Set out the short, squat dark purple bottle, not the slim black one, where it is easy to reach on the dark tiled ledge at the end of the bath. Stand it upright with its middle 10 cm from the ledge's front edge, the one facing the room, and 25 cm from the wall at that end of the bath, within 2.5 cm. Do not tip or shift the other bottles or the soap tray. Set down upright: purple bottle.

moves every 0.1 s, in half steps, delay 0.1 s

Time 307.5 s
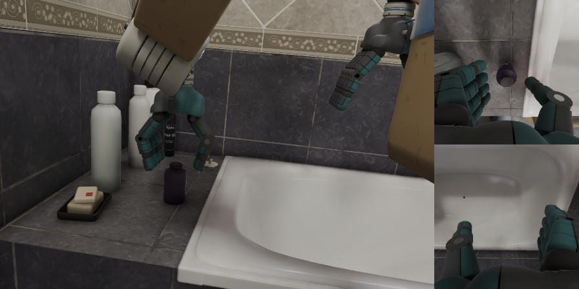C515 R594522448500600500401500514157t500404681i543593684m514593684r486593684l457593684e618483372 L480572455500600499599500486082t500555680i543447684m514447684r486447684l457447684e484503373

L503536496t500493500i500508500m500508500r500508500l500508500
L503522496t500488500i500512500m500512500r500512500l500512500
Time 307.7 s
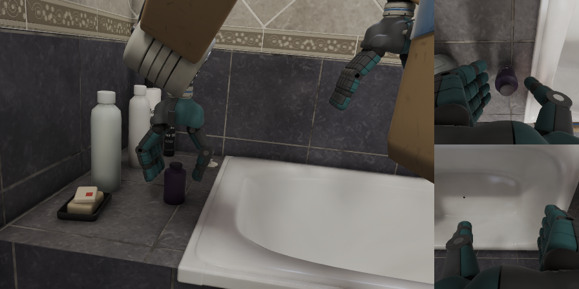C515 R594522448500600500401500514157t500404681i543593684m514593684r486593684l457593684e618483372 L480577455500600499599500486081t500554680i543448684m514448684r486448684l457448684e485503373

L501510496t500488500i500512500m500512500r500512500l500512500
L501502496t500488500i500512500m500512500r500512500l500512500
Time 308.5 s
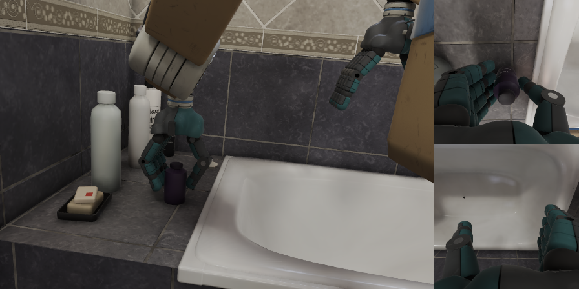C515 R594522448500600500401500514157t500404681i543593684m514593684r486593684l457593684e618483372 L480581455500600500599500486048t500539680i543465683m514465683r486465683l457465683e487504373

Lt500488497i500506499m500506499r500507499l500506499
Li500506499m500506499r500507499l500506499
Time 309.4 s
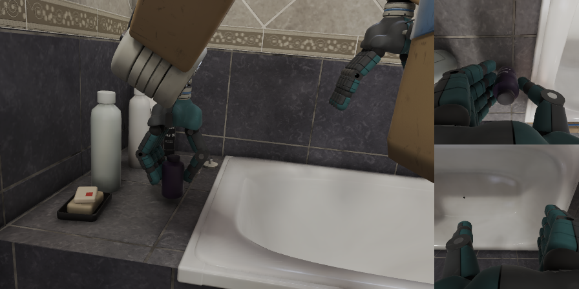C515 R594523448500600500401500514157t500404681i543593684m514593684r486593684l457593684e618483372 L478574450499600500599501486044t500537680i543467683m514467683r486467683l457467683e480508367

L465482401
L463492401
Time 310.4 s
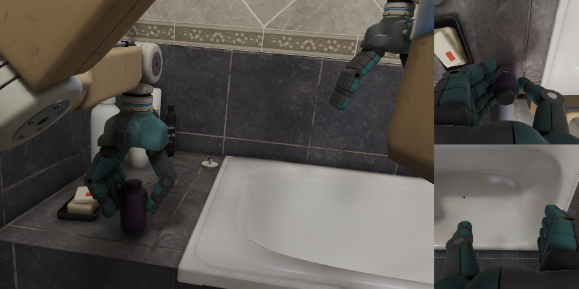C515 R594522448500600500401500513157t500404681i543593684m514593684r486593684l457593684e618483373 L464578412500600500599500486044t500537680i543467683m514467683r486467683l457467683e454513329

hold
hold
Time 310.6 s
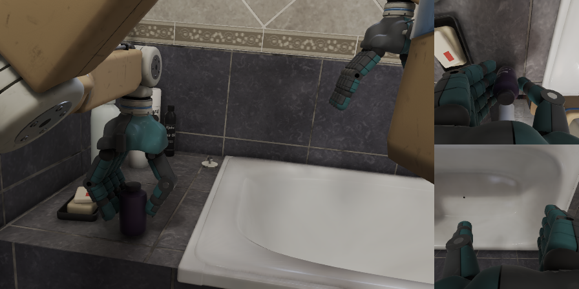C515 R594522448500600500401500513157t500404681i543593684m514593684r486593684l457593684e618483373 L464579412500600500599500486044t500537680i543467683m514467683r486467683l457467683e454513329

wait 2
L502494500
hold
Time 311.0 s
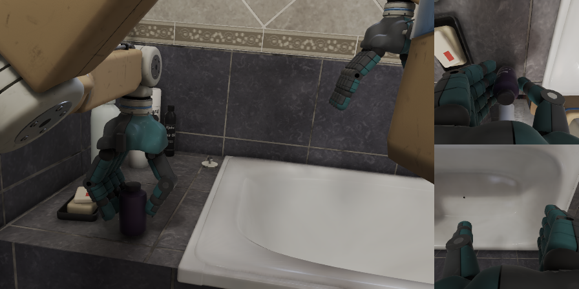C515 R594522448500600500401500513157t500404681i543593684m514593684r486593684l457593684e618483373 L464579412500600500599500486044t500537680i543467683m514467683r486467683l457467683e455513330

hold
hold
L502498498
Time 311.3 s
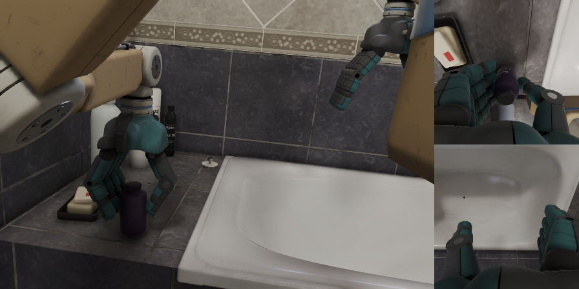C515 R594522448500600500401500513157t500404681i543593684m514593684r486593684l457593684e618483373 L464579412500600500599500486044t500537680i543467683m514467683r486467683l457467683e455513330

L502502498
L500506498
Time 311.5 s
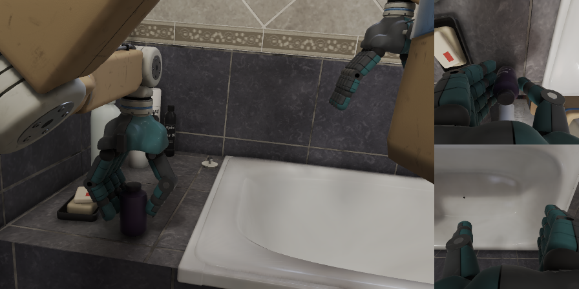C515 R594522448500600500401500513157t500404681i543593684m514593684r486593684l457593684e618483373 L464580412500600500599500486044t500537680i543467683m514467683r486467683l457467683e455514330

L500506498
L500506498
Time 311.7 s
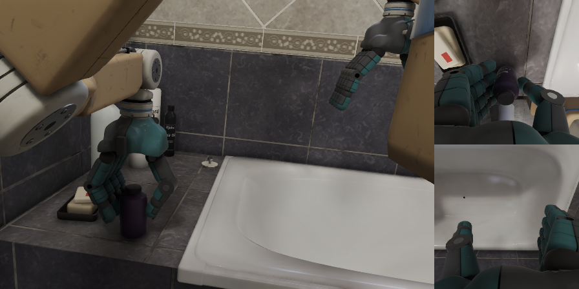C515 R594522448500600500401500514157t500404681i543593684m514593684r486593684l457593684e618483373 L464581412500600500599500486044t500537680i543467683m514467683r486467683l457467683e456514330

L500506498
L500494498
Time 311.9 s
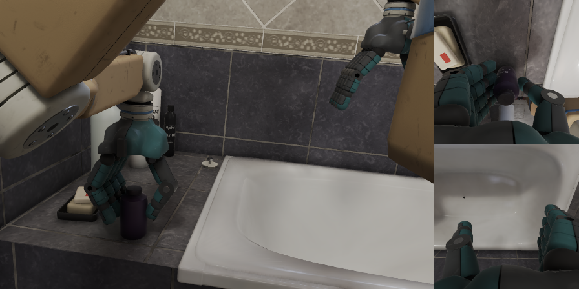C515 R595522448500600500401500514157t500404681i543593684m514593684r486593684l457593684e618483373 L464581412500600500599500486044t500537680i543467683m514467683r486467683l457467683e456514330

hold
hold
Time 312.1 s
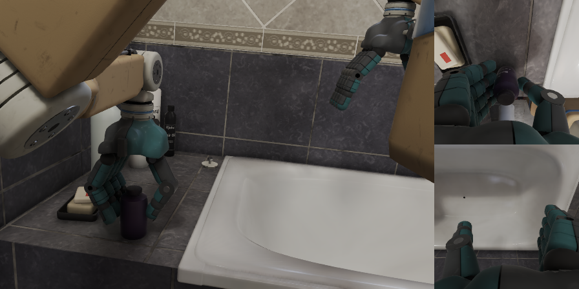C515 R595523448500600500401500514157t500404681i543593684m514593684r486593684l457593684e618483373 L464581412499600500599501486044t500537680i543467683m514467683r486467683l457467683e456514330

hold
hold
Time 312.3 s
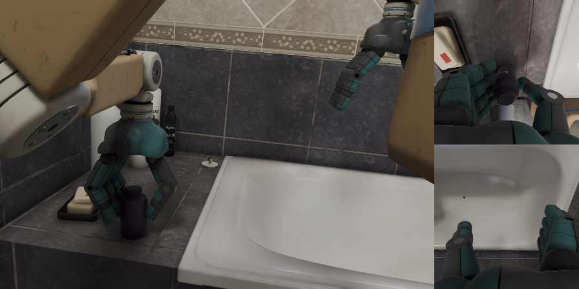C515 R594522448500600500401500513157t500404681i543593684m514593684r486593684l457593684e618483373 L464581412500600500599500486044t500537680i543467683m514467683r486467683l457467683e456514330

Lt500489498m500506499
L500496498t500493499i500503499m500504499r500504499l500503499
Lt500499500i500501500m500501500r500501500l500501500
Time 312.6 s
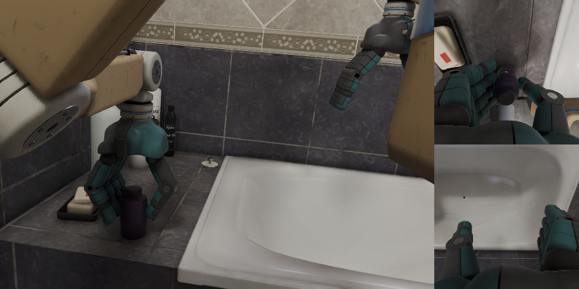C515 R594522448500600500401500513157t500404681i543593684m514593684r486593684l457593684e618483373 L464581412500600500599500486044t500537680i543467683m514467683r486467683l457467683e456514330

Lt500501500i500499500m500499500r500499500l500499500
Lt500501500i500498500m500498500r500498500l500498500
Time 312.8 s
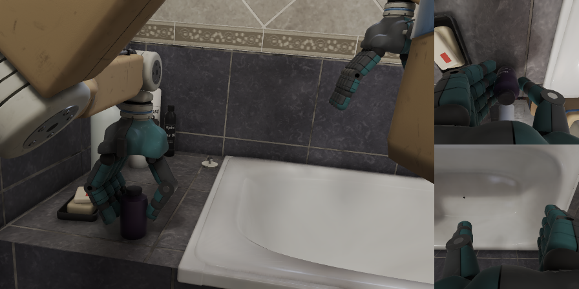C515 R594522448500600500401500513157t500404681i543593684m514593684r486593684l457593684e618483373 L464581412500600500599500486046t500538680i543467683m514467683r486467683l457467683e456514330

Lt500501500i500497500m500497500r500497500l500497500
Lt500502500i500497500m500497500r500497500l500497500
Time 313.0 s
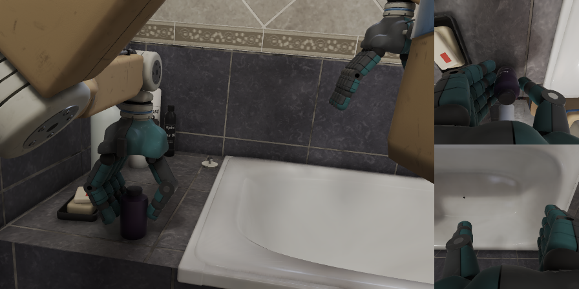C515 R594522448500600500401500514157t500404681i543593684m514593684r486593684l457593684e618483373 L464581412500600500599500486048t500539680i543465683m514465683r486465683l457465683e456514330

Lt500506500i500493500m500493500r500492500l500493500
Lt500508500
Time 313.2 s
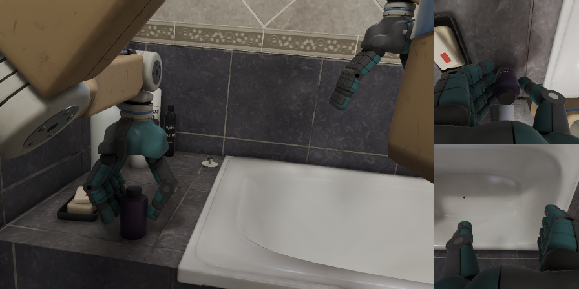C515 R594522448500600500401500513157t500404681i543593684m514593684r486593684l457593684e618483373 L464581412500600500599500486051t500540680i543463683m514463683r486463683l457463683e456514330

Lt500506500r500495500
Lt500503500
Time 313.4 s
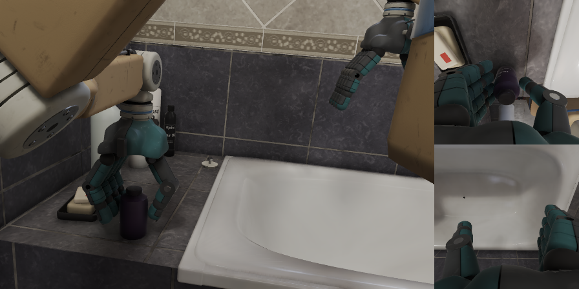C515 R594522448500600500401500513157t500404681i543593684m514593684r486593684l457593684e618483373 L464581412500600500599500486060t500545680i543458683m514458683r486458683l457458683e456514330

L500490498t500504500i500496500m500496500r500496500l500496500
L500476498t500509500i500491500m500491500r500491500l500491500
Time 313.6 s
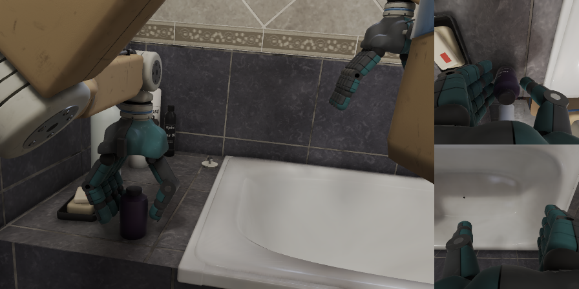C515 R594522448500600500401500513157t500404681i543593684m514593684r486593684l457593684e618483373 L464581412500600500599500486061t500545680i543458683m514458683r486458683l457458683e456514330

L501452496t500514500i500486500m500486500r500486500l500486500
L500422498
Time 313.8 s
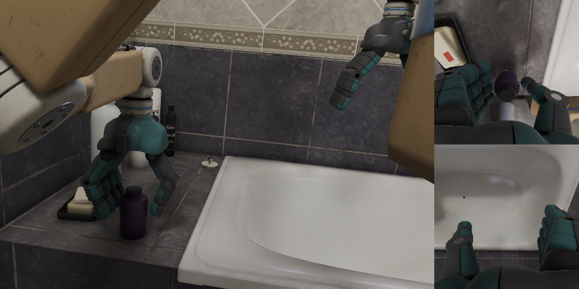C515 R594522448500600500401500513157t500404681i543593684m514593684r486593684l457593684e618483373 L464576412500600500599500486074t500551680i543451683m514451683r486451683l457451683e453512330

L500402498t500502500i500499500m500499500r500499500l500499500
L500392498t500504500i500498500m500498500r500498500l500498500
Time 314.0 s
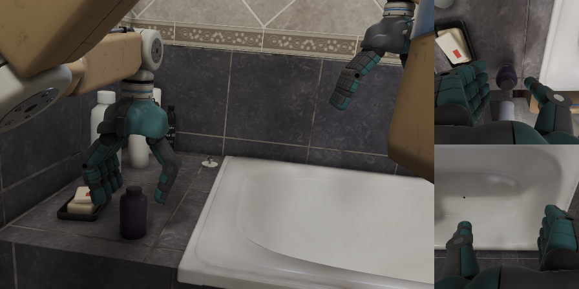C515 R594522448500600500401500513157t500404681i543593684m514593684r486593684l457593684e618483373 L464569412499600500599501486084t500556680i543446683m514446683r486446683l457446683e451510330

L500398498t500508500i500493500m500493500r500493500l500493500
L500420498t500514500i500486500m500486500r500486500l500486500
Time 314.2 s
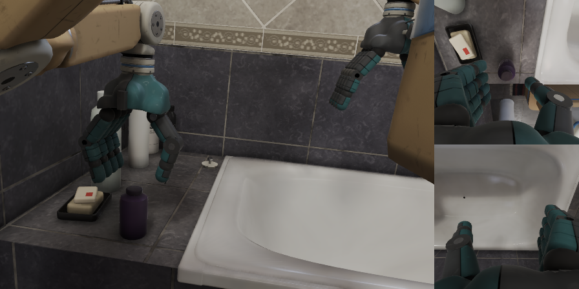C515 R594522448500600500401500514157t500404681i543593684m514593684r486593684l457593684e618483373 L464555412499600500599501486086t500557680i543445684m514445684r486445684l457445684e444500332

L500450498t500517500i500484500m500484500r500484500l500484500
L500476498i500488500m500488500r500488500l500488500
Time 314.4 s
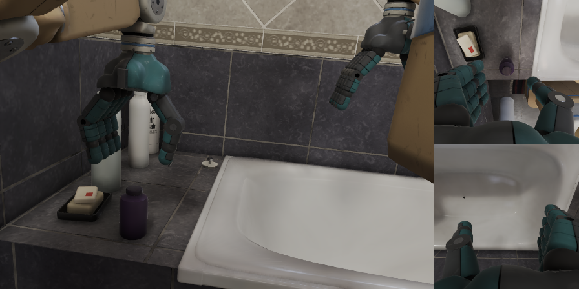C515 R594522448500600500401500514157t500404681i543593684m514593684r486593684l457593684e618483373 L464550412499600500599501486099t500563680i543438684m514438684r486438684l457438684e443497333

Lt500509500
hold
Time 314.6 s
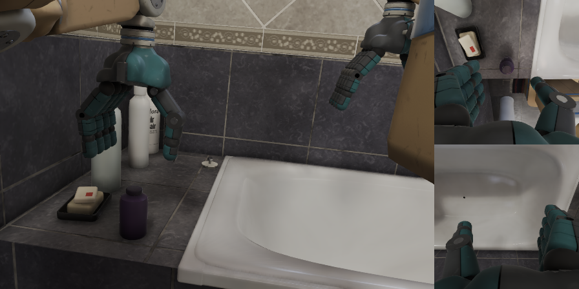C515 R594522448500600500401500514157t500404681i543593684m514593684r486593684l457593684e618483373 L464549412500600500599500486116t500572681i543430684m514430684r486430684l457430684e442495333

hold
hold
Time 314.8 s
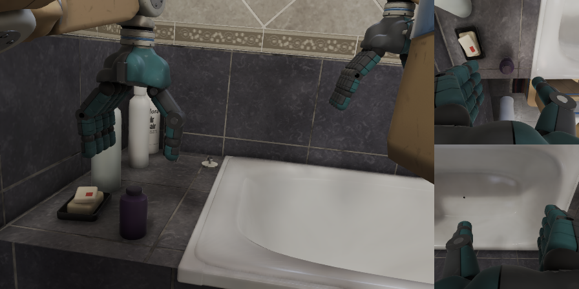C515 R594522448500600500401500513157t500404681i543593684m514593684r486593684l457593684e618483373 L464549412500600500599500486118t500573681i543429684m514429684r486429684l457429684e442496333

hold
hold
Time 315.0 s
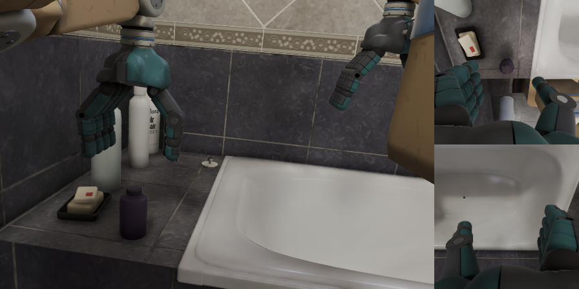C515 R594522448500600500401500513157t500404681i543593684m514593684r486593684l457593684e618483373 L464549412500600500599500486119t500574681i543429684m514429684r486429684l457429684e442496333

hold
hold
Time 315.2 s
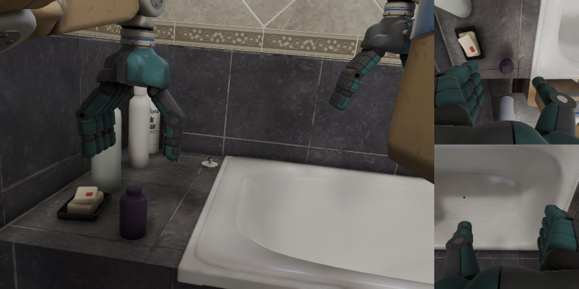C515 R594522448500600500401500513157t500404681i543593684m514593684r486593684l457593684e618483373 L464549412500600500599500486119t500574681i543429684m514429684r486429684l457429684e442496333

hold
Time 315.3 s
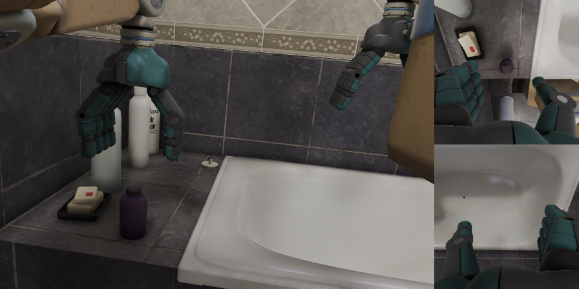C515 R594522448500600500401500513157t500404681i543593684m514593684r486593684l457593684e618483373 L464549412500600500599500486119t500574681i543429684m514429684r486429684l457429684e442496333

hold
hold
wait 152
done
